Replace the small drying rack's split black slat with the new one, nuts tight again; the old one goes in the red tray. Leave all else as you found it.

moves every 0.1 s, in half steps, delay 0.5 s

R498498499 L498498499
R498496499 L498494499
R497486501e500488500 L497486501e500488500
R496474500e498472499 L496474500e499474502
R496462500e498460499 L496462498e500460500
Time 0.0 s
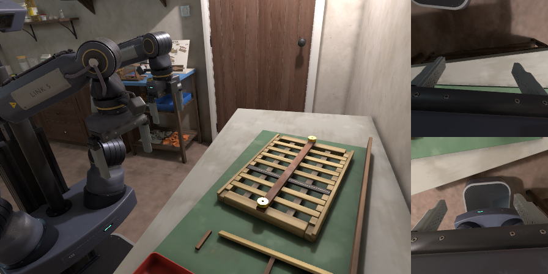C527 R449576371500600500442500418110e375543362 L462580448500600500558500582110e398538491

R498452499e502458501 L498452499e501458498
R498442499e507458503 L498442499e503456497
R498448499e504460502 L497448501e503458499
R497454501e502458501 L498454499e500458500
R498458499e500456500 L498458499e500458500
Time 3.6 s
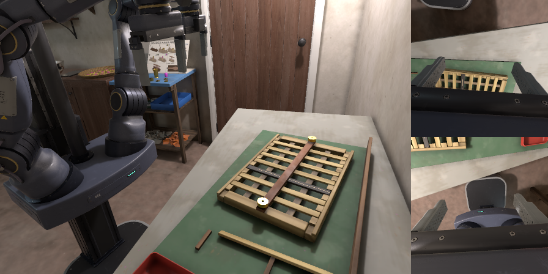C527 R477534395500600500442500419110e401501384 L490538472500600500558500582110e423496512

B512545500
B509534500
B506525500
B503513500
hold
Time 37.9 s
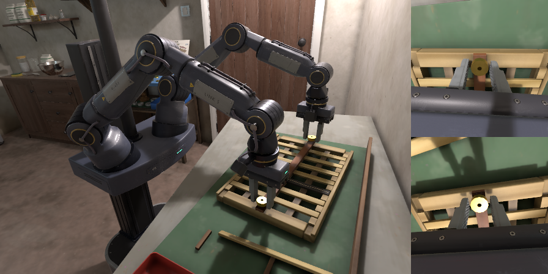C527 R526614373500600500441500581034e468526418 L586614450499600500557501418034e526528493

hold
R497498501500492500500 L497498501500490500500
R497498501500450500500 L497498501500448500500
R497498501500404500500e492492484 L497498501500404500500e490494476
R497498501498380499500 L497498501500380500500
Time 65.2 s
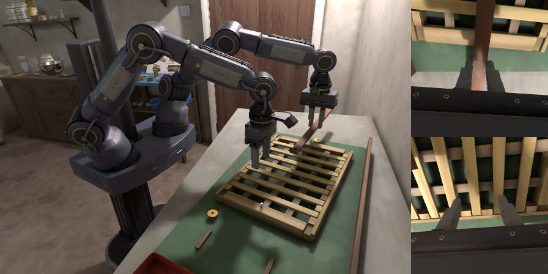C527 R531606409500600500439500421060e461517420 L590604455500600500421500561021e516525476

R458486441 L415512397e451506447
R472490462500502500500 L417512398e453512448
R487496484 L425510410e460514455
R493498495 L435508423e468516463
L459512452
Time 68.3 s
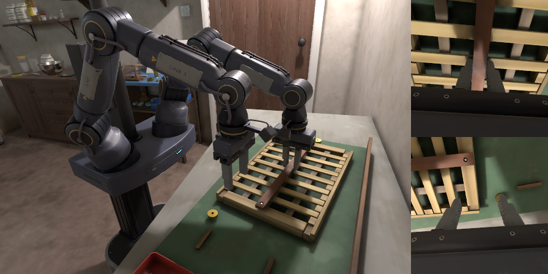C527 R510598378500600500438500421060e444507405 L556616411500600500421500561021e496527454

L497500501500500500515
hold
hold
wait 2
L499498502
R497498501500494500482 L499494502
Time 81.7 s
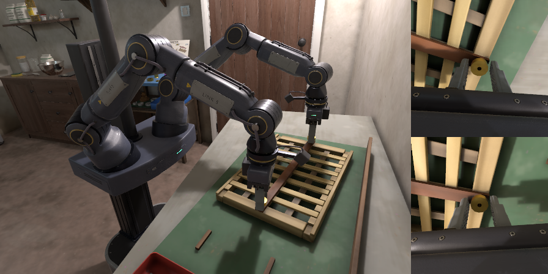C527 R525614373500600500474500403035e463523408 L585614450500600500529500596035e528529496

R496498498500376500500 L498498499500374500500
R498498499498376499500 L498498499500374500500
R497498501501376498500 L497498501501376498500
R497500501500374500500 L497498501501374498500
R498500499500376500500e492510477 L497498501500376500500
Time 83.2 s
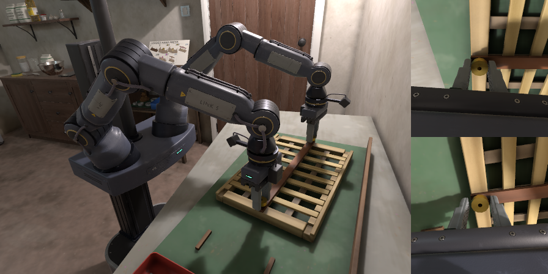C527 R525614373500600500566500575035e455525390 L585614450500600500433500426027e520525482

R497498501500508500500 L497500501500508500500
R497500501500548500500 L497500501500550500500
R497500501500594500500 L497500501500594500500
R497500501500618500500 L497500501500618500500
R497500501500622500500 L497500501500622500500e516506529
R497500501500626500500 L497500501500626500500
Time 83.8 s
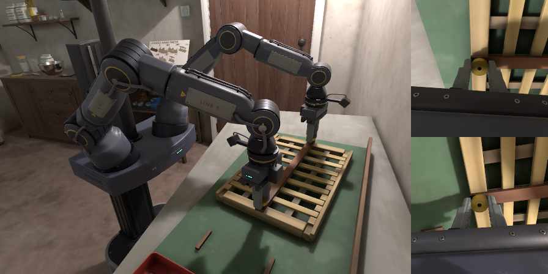C527 R525614373500600500566500575027e455525390 L585614450500600500432500427027e520525482

R497500501500624500500 L497500501498622499500
R497500501500626500500e518498534 L497500501498626499500
R497500501500624500500 L497500501500624500500
R497500501500626500500 L497500501500626500500
R497500501500624500500 L497500501500624500500
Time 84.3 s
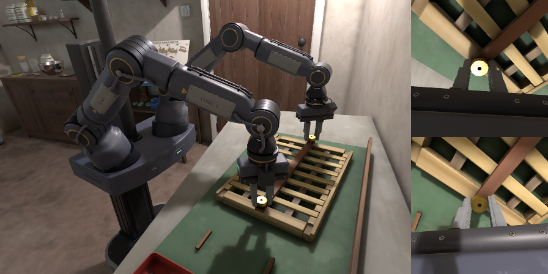C527 R525614373500600500600500496027e457523394 L585614450500600500400500507027e522526486

R497500501500624500500 L497500501500626500500
R497500501500622500500 L497500501500622500500
R497500501500622500500e518510534 L497500501500622500500
R497500501500626500500 L497500501500626500500
R497500501500622500500 L497500501500624500500
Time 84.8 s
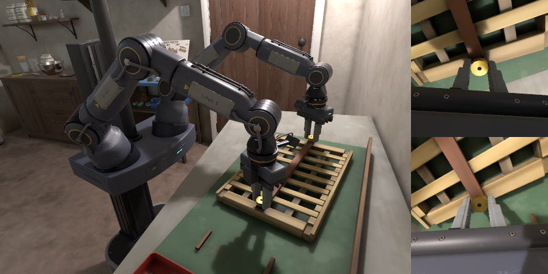C527 R525614373500600500528500404027e461522404 L585614450500600500474500597027e526527494

R498500499500626500500 L497500501500626500500
R498500499500626500500 L497500501500624500500
R498500499500626500500 L497500501500626500500e516520520
R498500499500626500500 L497500501500626500500
R498500499500624500500e520518530 L497500501500624500500
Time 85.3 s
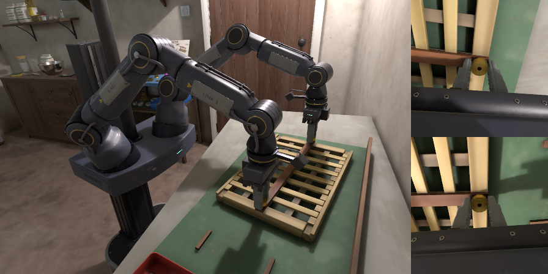C527 R525614373500600500434500425027e464523411 L585614450500600500567500574027e528529497

R497500501500624500500 L497500501500624500500
R497500501500624500500 L497500501500626500500
R497500501500626500500 L497500501500626500500
R497500501500624500500 L497500501500624500500
R497500501500626500500e518528525 L497500501500626500500
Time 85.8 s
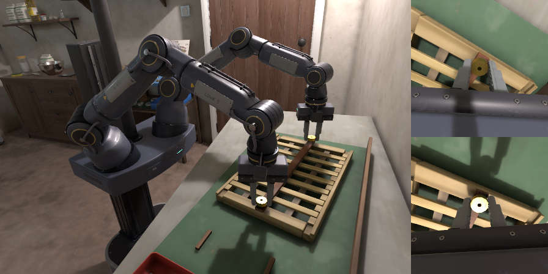C527 R525614373500600500407500537027e469527419 L585614450500600500592500461027e532533503

R497500501500626500500 L497500501500626500500
R497500501500626500500 L497500501500626500500
R498500499500618500510 L498500499500618500510
R498500499500576500508 L498498499500576500508e508518506
R498500499500530500500 L498498499500530500500
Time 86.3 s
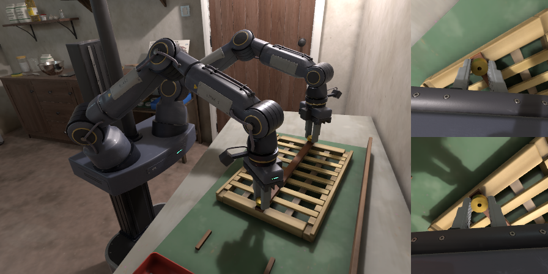C527 R525614373500600500481500598027e471530424 L585614450500600500516500401027e534536506

hold
hold
L496498500
hold
hold
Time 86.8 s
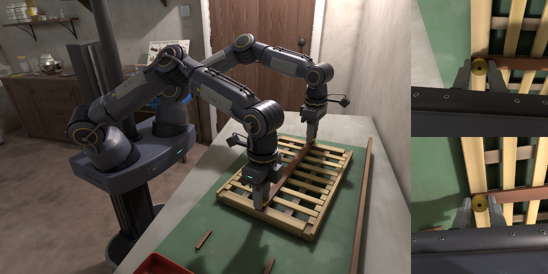C527 R525614373500600500565500576027e474535429 L585614450500600500433500426028e535540509

L498498499
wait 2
R497498501500450500500 L496498498500450500500
R497498501500400500500e493488486 L496498498500400500500
R496498498500378500500 L498496499500378500500
R496500498500374500500 L497498501500374500500
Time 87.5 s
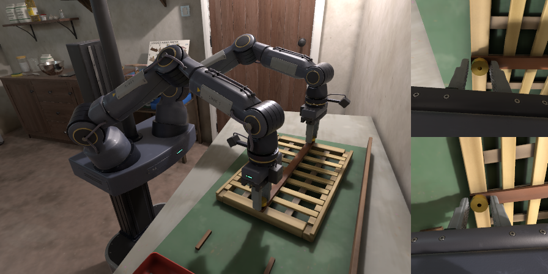C527 R525614373500600500566500575035e475535429 L585614450500600500433500426035e536540509

R498498499500376500500 L497498501500376500500
R497498501500374500500e488486477 L496498498501374498500
R496498498500376500500 L498498499500376500500
R496498500500374500500 L498496499500374500500
R498496499500376500500 L497496501500376500500e495492487
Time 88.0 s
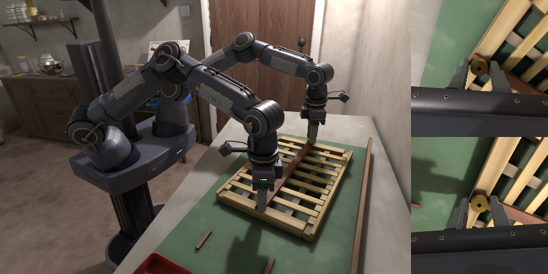C527 R525614373500600500505500600035e473532427 L585614450499600500493500400035e535538507

R497498501500376500500 L496498500500376500500
R497500501500374500500 L497500501502374501500
R498500499500376500500e490494472 L498498499500376500500
R498498499500378500500 L498498499500378500500
R497498501500376500500 L497498501500376500500
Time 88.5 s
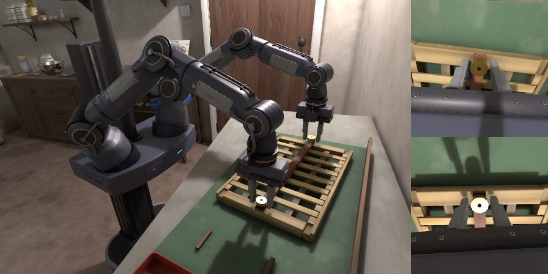C527 R525614373500600500407500537035e468526419 L585614450500600500592500461035e532533503

R497498501500378500500 L496498500500376500500
R496498498500378500500 L497496501500378500500
R498498499500374500500e488500471 L497496501500374500500
R497500501500374500500 L498498499500374500500
R497498501500376500500 L498500499500376500500e494498482
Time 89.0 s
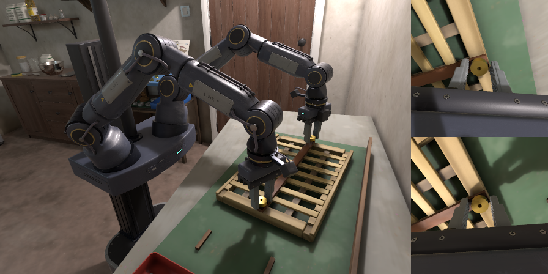C527 R525614373500600500427500431035e464523412 L585615450500600500575500567035e529530499

R498498499500378500500 L498498499500378500500
R497498501500374500500 L497498501500374500500
R497498501498374499500 L497498501500374500500
R498498499498376499500 L497498501500374500500
R498500499500378500500 L497498501500376500500
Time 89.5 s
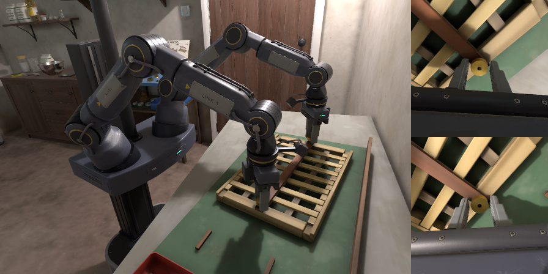C527 R525614373500600500518500402035e462523406 L585614450500600500484500599035e526528494

R497500501500374500500e493510475 L497498501500376500500
R497498501500378500500 L498498499500378500500
R497498501500376500500 L498498499500376500500
R498498499500386500479 L497498501501386498479
R497498501500426500500 L497498501501426498500
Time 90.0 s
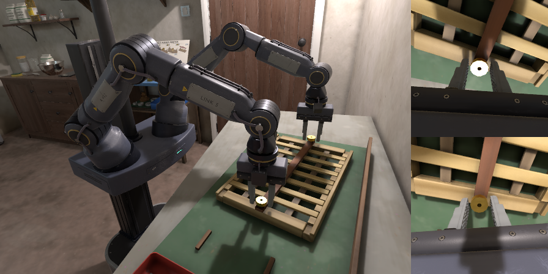C527 R525614373500600500599500486035e457523395 L585614450500600500401500516035e523526488

R497498501500472500500 L497498501500472500500
hold
hold
L497498501500500500500
R497498501500508500500 L497498501500508500500
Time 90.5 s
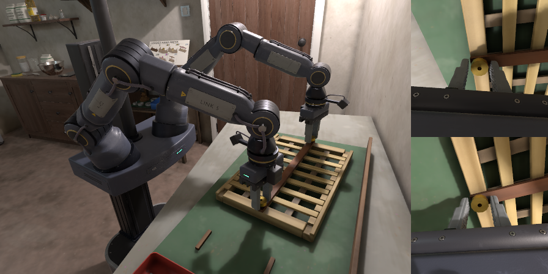C527 R525614373500600500569500572035e455525390 L585614450500600500429500430035e520525482

R497500501500550500500 L497500501500550500500
R497500501501596498500 L497500501500596500500
R497500501500620500500 L497500501500620500500e519508527
R497500501500624500500 L497500501500624500500
R497500501500626500500e518496534 L497500501500626500500
R497500501500626500500 L497500501500626500500
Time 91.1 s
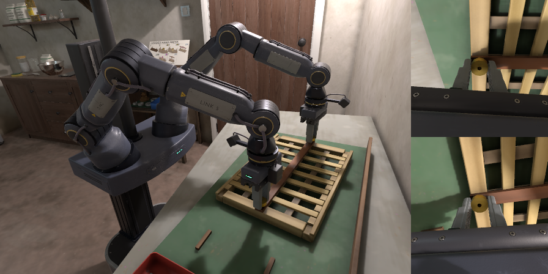C527 R525614373500600500569500572027e455525390 L585614450500600500429500430026e520525482

R497500501500622500500 L497500501500622500500
R497500501500622500500 L497500501500622500500
R497500501500622500500 L497500501500624500500
R497500501500624500500 L497500501500626500500
R497500501500624500500 L497500501500624500500
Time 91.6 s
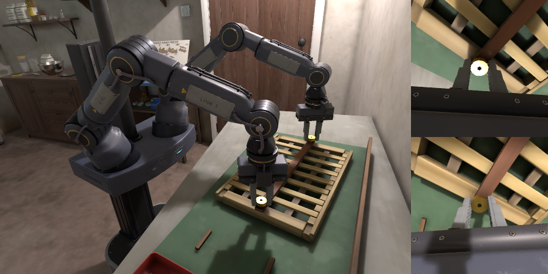C527 R525614373500600500599500483027e457523396 L585614450500600500402500519026e523526488

R497500501500628500500e521508533 L497500501500626500500
R497500501500626500500 L497500501500626500500
R497500501500624500500 L497500501500624500500
R497500501500626500500 L497500501500626500500
R497500501501626498500e522514531 L497500501500626500500e517520520
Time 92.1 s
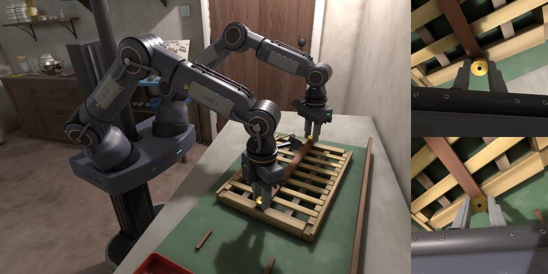C527 R525614373500600500519500402027e461522405 L585614450500600500484500599026e526528495

R497500501501624498500 L497500501500624500500
R497500501500624500500 L497500501500624500500
R497500501500624500500 L497500501500624500500
R498500499500622500500 L497500501500622500500
R498500499500624500500 L497500501500624500500
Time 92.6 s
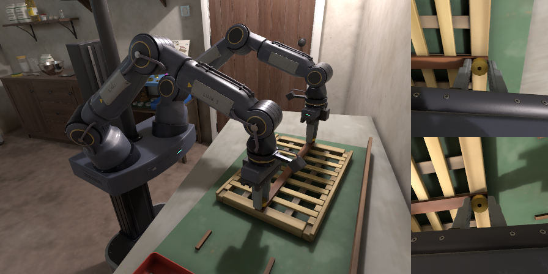C527 R525614373500600500419500442027e465524414 L585614450500600500583500556026e530531500

R498500499500624500500e520522526 L497500501500624500500
R498500499500626500500 L497500501500626500500
R498500499500622500500 L497500501500624500500
R498500499500622500500 L497500501500624500500e512524512
R497500501500624500500 L498500499500624500500
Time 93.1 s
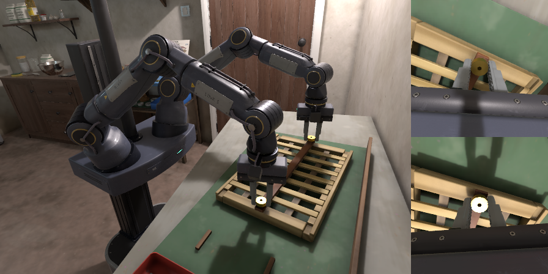C527 R525614373500600500407500538025e469527420 L585614450500600500592500460026e532533503

R497500501500626500500 L498500499500624500500
R497500501500618500510e516526520 L498500499500618500510
R497500501500576500509 L498498499500578500508
R497500501500530500500
hold
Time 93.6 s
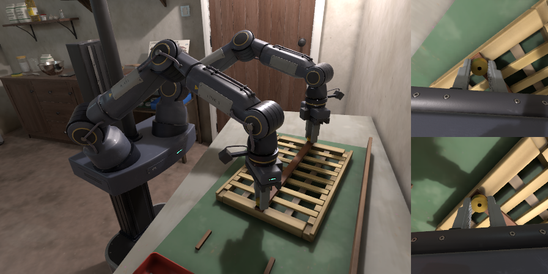C527 R525614373500600500493500600025e472531426 L585614450500600500504500400026e534537507

L498498499498500499500
hold
L497498501
hold
hold
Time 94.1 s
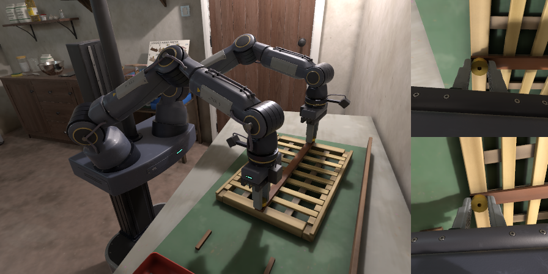C527 R525615373500600500566500575032e475535430 L585615450500600500432500426026e536540509

R498498499500450500500 L498498499500450500500
R498498499500400500500 L496498498500400500500
R498498499501378498500 L496496498501378498500
R496498498501374498500e489484480 L496496500502374501500e495492487
R496498498498376499500 L497498501500376500500
R497498501498376499500 L498500499500376500500
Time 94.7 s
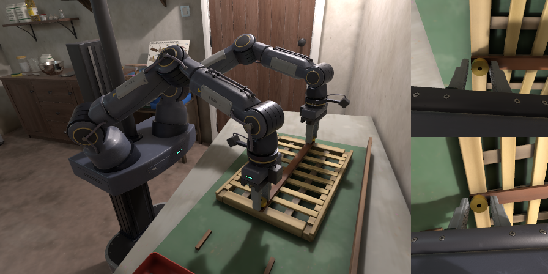C527 R525615373500600500563500577034e475535429 L585615450500600500435499424034e535540509

R497498501500376500500 L498498499500376500500
R496498498500374500500 L498496499500374500500
R498498499500376500500 L498496499500376500500
R497498501500376500500 L496498500500376500500
R497498501500376500500e489494474 L497498501500376500500e495492485
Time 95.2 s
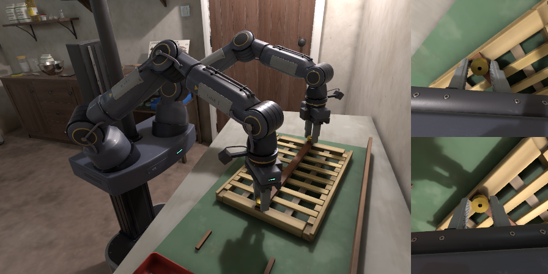C527 R525615373500600500470500596034e472530425 L585615450500600500527500404034e534537507

R498498499500378500500 L497498501500378500500
R497500501500376500500 L497498501500374500500
R496500500500376500500 L496498500500376500500
R496498500500376500500 L498498499500376500500
R498498499500376500500 L498498499500376500500
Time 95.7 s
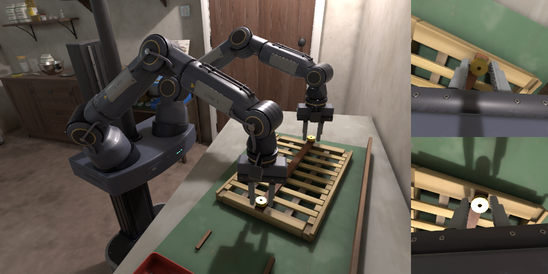C527 R525615373500600500401500514034e468525418 L585615450500600500599500483034e531532502

R500498500500374500500e490500472 L498498499500374500500
R498498499498378499500 L497498501500378500500
R497498501498376499500 L497498501500374500500e493498482
R497498501500376500500 L497498501500376500500
R497500501500374500500 L497498501500376500500
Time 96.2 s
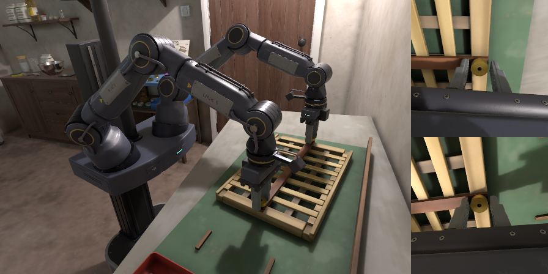C527 R525615373500600500454500411034e463523408 L585615450500600500549500587034e528529497

R496498498500378500500 L498498499500378500500
R497498501500376500500 L498498499500374500500
R497498501500376500500 L497498501500374500500
R497500501500376500500e492508477 L497498501500376500500
R498500499498374499500 L497498501500376500500
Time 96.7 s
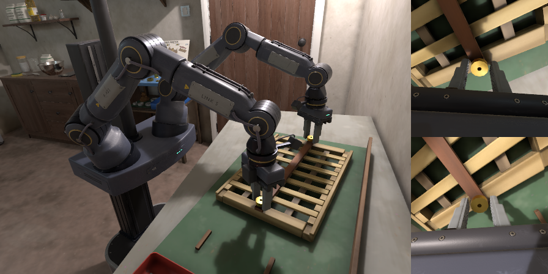C527 R525615373500600500551500414034e460522402 L585615450500600500452500587034e526527493

R497498501500376500500 L498498499501378498500
R498498499500382500479 L497498501501382498479
R498498499500426500500 L497498501500426500500
L497498501500472500500
hold
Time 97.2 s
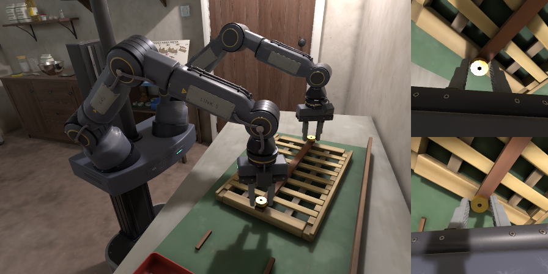C527 R525615373500600500598500518034e456524394 L585615450499600500401499484034e522526485

hold
hold
R497498501500508500500 L497498501500508500500
R497498501500550500500 L497498501500550500500
R497498501501594498500 L497498501500596500500e516504524
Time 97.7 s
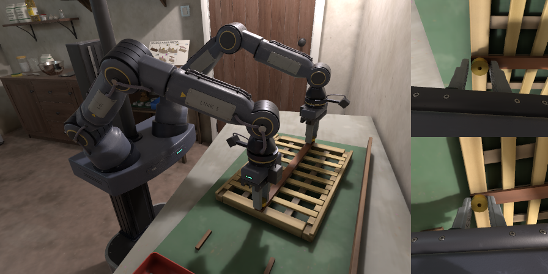C527 R525615373500600500565500576026e455525390 L585615450500600500433500426030e520525482

R497498501501618498500 L497498501498618499500
R497498501500626500500 L497498501498624499500
R499498502500626500500 L497498501500626500500
R499498502500624500500e518498534 L498498499500624500500
R499498502500626500500 L498498499500626500500
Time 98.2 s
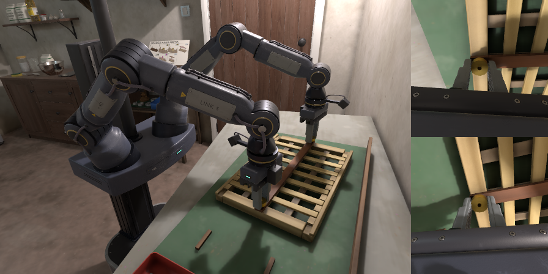C527 R525615373500600500581500558025e455524392 L585615450500600500417500444026e521525484

R499498502500626500500 L496498498500626500500
R499500502500622500500 L496498498500624500500
R499500502500622500500 L496498500500624500500
R499500502500626500500 L496498500500626500500
R499500502500626500500e520508535 L496498500500626500500
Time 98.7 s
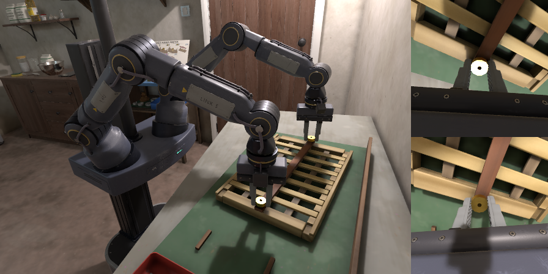C527 R525615373500600500588500452025e459522399 L585615450500600500413500550025e524526491

R499500502500624500500 L498498499500624500500
R499500502500624500500 L498498499500624500500
R500500500500626500500 L497498501500626500500e516518520
R498500499500624500500 L497498501500624500500
R498500499500622500500 L497498501500622500500
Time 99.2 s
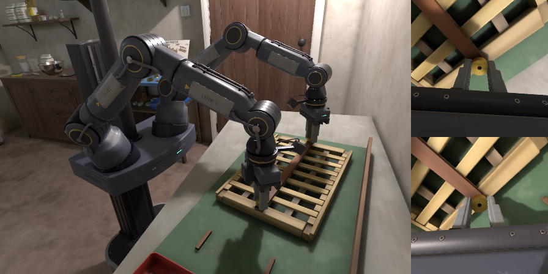C527 R525615373500600500506500400025e461522405 L585615450500600500496500600025e527528495

R498500499500626500500e519516532 L497498501500624500500
R498500499500626500500 L499498502500626500500
R496500500500624500500 L499498502500626500500
R496500498500624500500 L499498502500624500500
R496500498500626500500 L497498501500624500500
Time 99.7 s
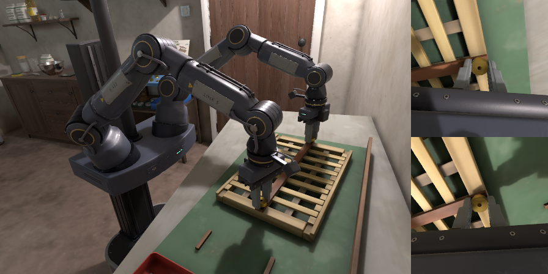C527 R525615373500600500413500450025e465524413 L585615450500600500588500547025e530531500

R496500498500626500500e519524527 L499498502501624498500e513522514
R496500498500622500500 L500498500500622500500
R496500500500626500500 L500498500500626500500
R494500500500624500500 L497498501498626499500
R494500500500626500500 L497498501498628499500
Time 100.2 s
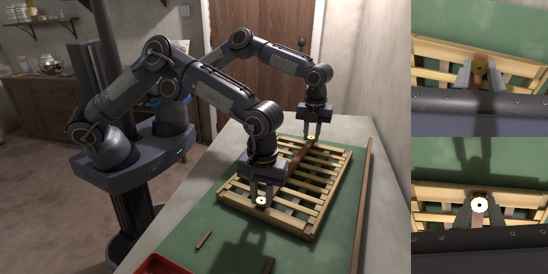C527 R525615373500600500425500566025e470528422 L585615450500600500573500432025e533535505

R496500500500618500510e516528518 L498498499498618499510
R496500498500576500509 L496498498500574500509
L496498498500532500500
hold
hold
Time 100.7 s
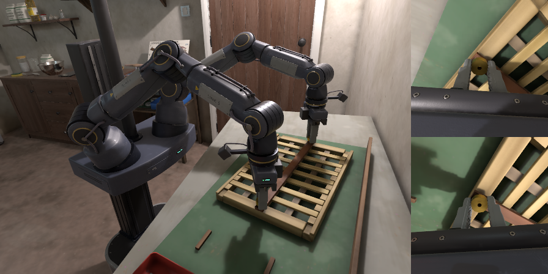C527 R525615373500600500526500597025e474533429 L585615450500600500471500404025e535539508

hold
R497498501500500500500
hold
hold
hold
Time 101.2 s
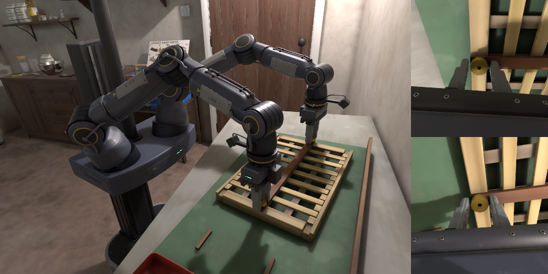C527 R525615373500600500566500575035e475535430 L585615450500600500432500427035e536540509

R498498499500450500500 L498498499500450500500
R498498499500400500500 L498498499500400500500
R498498499500376500500 L498496499500374500500e495492491
R496498500500378500500 L497496501501378498500
R497498501500374500500e490486478 L497498501501374498500
R497498501500374500500 L496498498500374500500
R498498499500374500500 L496498498500374500500
